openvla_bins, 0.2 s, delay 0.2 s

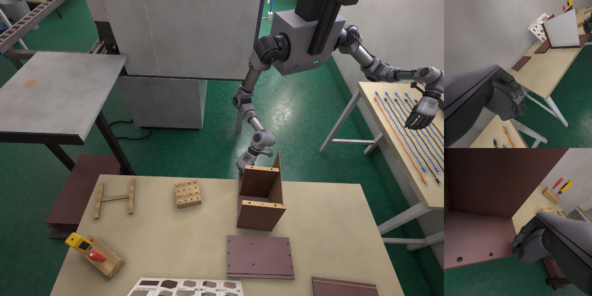R 127 143 1221, -5 64 77, -68 54 -49, 0, tips 15 40 124, 21 54 125, 5 52 125, -12 43 56, -28 40 51. L 908 -117 1090, -16 71 69, 45 -57 69, 19, tips 15 -30 124, 22 -64 126, 5 -64 125, -12 -65 122, -32 -65 109. Base. Camera 1855, 3 -61 -79

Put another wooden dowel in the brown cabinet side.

128 129 131 128 128 128 0 128 128 128 128 128 128 128 128 128 128 128 128 128 128 128 128 128 128 128 128 128 51 128 128 128 128 128 128 128 128 128 128 128 128 128 128 128 128 128 128
